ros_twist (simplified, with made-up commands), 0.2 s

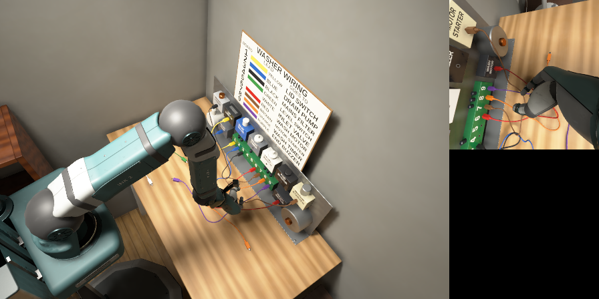R 566 -115 130, 81 33 -49, -15 -69 -71, 14, tips 15 27 124, 15 67 125, 6 44 74. Base. Camera 110 -425 1134, 44 40 -80, 73 -68 7

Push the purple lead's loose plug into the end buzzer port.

twist: {linear: {x: -0.079, y: 0.124, z: 0.044}, angular: {x: -0.57, y: 0.13, z: 1.01}}
gripper: {position: 0.015}
thumb: {thumb_x: 0.000, thumb_y: 0.000, thumb_z: 0.000}
index: {index_x: 0.000, index_y: 0.000, index_z: 0.000}
middle: {middle_x: 0.000, middle_y: 0.000, middle_z: 0.000}
cmd_vel: {linear: {x: 0.000, y: 0.000}, angular: {z: 0.00}}
